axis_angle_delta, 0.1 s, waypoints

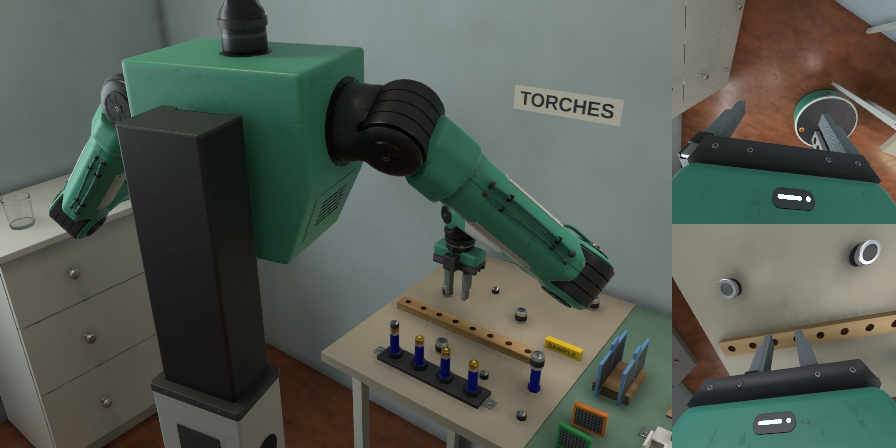R 477 -235 856, 0 0 -100, -25 -97 0, 32. L 453 479 993, 0 0 -100, 0 -100 0, 110. Base. Camera -763 -580 1661, 79 42 -44, 45 -89 -4

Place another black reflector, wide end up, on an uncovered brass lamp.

right position: 9.6 -3.7 -2.1; rotation: 0.27 -0.72 -0.65 0.5
left position: 0.0 0.0 0.0
base: 0.0 0.0 0.0
